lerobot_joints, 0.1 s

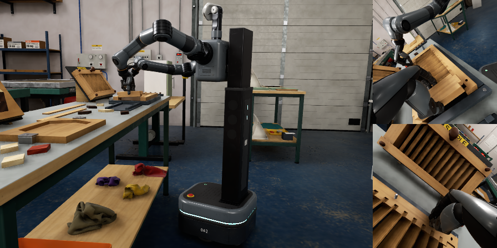R joints 66 12 -55 69 41 -72 40, 666 101 910, -9 -3 -100, 92 39 -9, 0, tips 16 39 123, 24 49 123, 6 49 124, -13 41 61. L joints 69 104 -81 116 135 -51 -59, 462 328 925, -6 -2 -100, -38 93 0, 38, tips 17 -20 124, 26 -74 125, 6 -74 124, -14 -43 56. Torso joints 618. Base. Camera -727 1844 1051, 46 -87 -17, -88 -47 2
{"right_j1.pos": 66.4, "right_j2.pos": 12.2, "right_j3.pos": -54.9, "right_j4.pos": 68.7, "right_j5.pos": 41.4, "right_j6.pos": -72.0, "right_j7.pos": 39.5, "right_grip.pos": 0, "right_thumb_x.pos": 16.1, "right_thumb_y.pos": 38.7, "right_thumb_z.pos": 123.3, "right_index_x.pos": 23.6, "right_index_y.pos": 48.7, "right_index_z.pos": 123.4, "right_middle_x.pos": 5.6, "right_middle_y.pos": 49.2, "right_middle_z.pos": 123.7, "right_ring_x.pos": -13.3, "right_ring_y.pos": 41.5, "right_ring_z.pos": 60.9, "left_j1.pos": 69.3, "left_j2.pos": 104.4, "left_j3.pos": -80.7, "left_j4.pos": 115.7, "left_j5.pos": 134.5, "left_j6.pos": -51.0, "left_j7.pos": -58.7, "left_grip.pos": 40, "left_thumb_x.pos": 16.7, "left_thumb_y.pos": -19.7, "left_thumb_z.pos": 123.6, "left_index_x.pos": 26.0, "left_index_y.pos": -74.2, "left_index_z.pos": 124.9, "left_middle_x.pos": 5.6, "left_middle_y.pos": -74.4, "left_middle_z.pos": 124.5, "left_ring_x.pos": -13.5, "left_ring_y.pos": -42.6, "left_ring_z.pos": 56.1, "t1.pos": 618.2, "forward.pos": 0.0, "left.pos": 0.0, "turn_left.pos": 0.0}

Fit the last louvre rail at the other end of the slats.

{"right_j1.pos": 66.0, "right_j2.pos": 11.7, "right_j3.pos": -55.6, "right_j4.pos": 67.4, "right_j5.pos": 41.6, "right_j6.pos": -71.5, "right_j7.pos": 39.2, "right_grip.pos": 0, "right_thumb_x.pos": 21.1, "right_thumb_y.pos": 73.7, "right_thumb_z.pos": 105.3, "right_index_x.pos": 22.6, "right_index_y.pos": 33.7, "right_index_z.pos": 116.4, "right_middle_x.pos": 5.6, "right_middle_y.pos": 35.2, "right_middle_z.pos": 114.7, "right_ring_x.pos": -13.3, "right_ring_y.pos": 41.5, "right_ring_z.pos": 61.0, "left_j1.pos": 68.9, "left_j2.pos": 105.4, "left_j3.pos": -80.8, "left_j4.pos": 117.4, "left_j5.pos": 132.9, "left_j6.pos": -48.6, "left_j7.pos": -58.9, "left_grip.pos": 25, "left_thumb_x.pos": 22.4, "left_thumb_y.pos": -65.6, "left_thumb_z.pos": 103.7, "left_index_x.pos": 24.0, "left_index_y.pos": -48.2, "left_index_z.pos": 116.9, "left_middle_x.pos": 5.6, "left_middle_y.pos": -51.2, "left_middle_z.pos": 116.1, "left_ring_x.pos": -13.4, "left_ring_y.pos": -42.7, "left_ring_z.pos": 56.0, "t1.pos": 617.3, "forward.pos": 0.0, "left.pos": 0.0, "turn_left.pos": 0.0}
